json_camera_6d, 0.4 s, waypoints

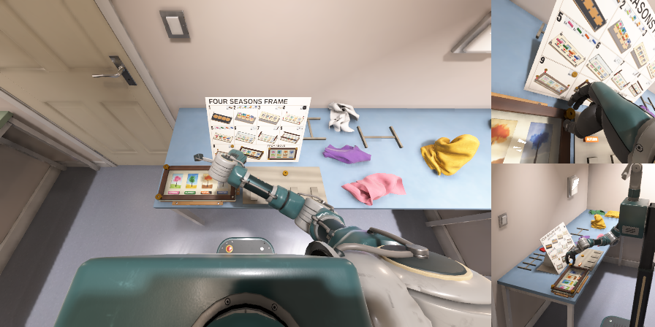R -55 11 739, -1 46 89, 34 -83 43, 29, tips 15 25 124, 24 69 125, 6 69 125, -10 40 66, -22 39 60. Base. Head 0 62. Camera 1495, 0 -47 -88
{"arm": {"position": [-0.055, 0.011, 0.739], "rotation": [-0.940, -0.309, 0.147, 0.342, -0.835, 0.432], "gripper": 0.029, "thumb": [0.015, 0.025, 0.124], "index": [0.024, 0.069, 0.125], "middle": [0.006, 0.069, 0.125], "ring": [-0.010, 0.040, 0.066], "little": [-0.022, 0.039, 0.060]}, "base": [0.000, 0.000, 0.000], "head": [0.001, 1.081]}

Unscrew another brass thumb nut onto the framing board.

{"arm": {"position": [-0.055, 0.012, 0.739], "rotation": [-0.941, -0.305, 0.150, 0.340, -0.835, 0.432], "gripper": 0.020, "thumb": [0.015, 0.029, 0.124], "index": [0.024, 0.065, 0.125], "middle": [0.006, 0.065, 0.125], "ring": [-0.010, 0.041, 0.065], "little": [-0.021, 0.039, 0.059]}, "base": [0.000, 0.000, 0.000], "head": [0.000, 1.081]}
